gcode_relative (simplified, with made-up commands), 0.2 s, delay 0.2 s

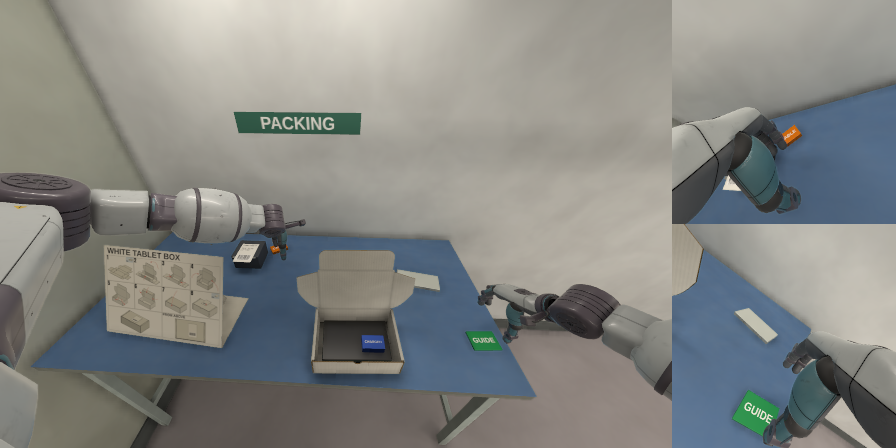R 647 -333 916, 2 0 -100, 95 31 2, 100, tips 21 -2 153, 30 118 154, 6 118 154. L 734 443 927, -1 -1 -100, -78 -63 1, 70, tips 21 -13 153, 30 -103 154, 6 -104 154. Base. Head 17 36. Camera 130 25 1552, 78 23 -58, 29 -96 0

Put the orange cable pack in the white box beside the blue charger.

T1 G91 G1 X0.0 Y0.0 Z0.0 A0.0 B0.0 C0.0 S100.3
T2 G91 G1 X34.4 Y24.1 Z-13.2 A0.0 B0.0 C1.6 S70.1
